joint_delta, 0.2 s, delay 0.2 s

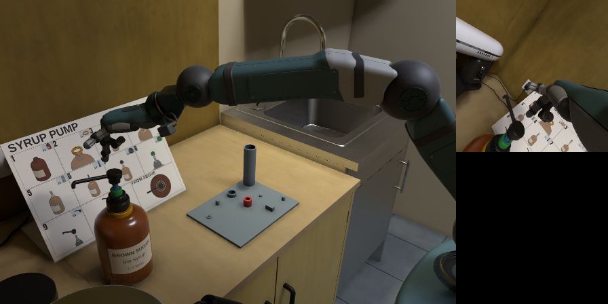R joints -34 29 69 25 6, 659 422 1094, 24 24 -94, 83 45 33, 0, tips 52 87 90, 15 61 128, 6 43 75. Torso joints 507. Camera -4 781 1500, 61 -64 -48, -72 -69 0

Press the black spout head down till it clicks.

R500499510491500500t479458489i495496498m500501499
